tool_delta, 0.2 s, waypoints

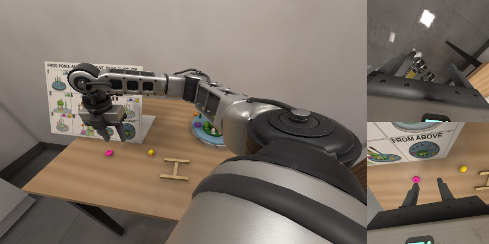R -237 329 314, 1 100 -1, 100 -1 -2, 47. L -458 277 -129, 0 100 0, -13 0 99, 110. Base. Head -53 39. Camera 409, 0 63 77, 100 0 0

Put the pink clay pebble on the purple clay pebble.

R492458517501501489500 L499500499 B500500500 E501500
